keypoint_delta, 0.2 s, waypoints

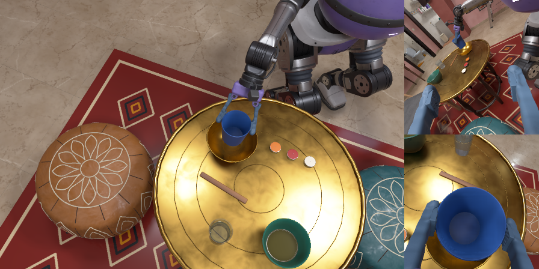R 136 912 466, -26 70 -66, -93 0 37, 89. L 833 810 546, -97 24 2, 11 35 93, 100. Camera 1572, 3 90 43, 100 -4 0

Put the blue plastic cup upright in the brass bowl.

R500525500496501502504501499 L500500500
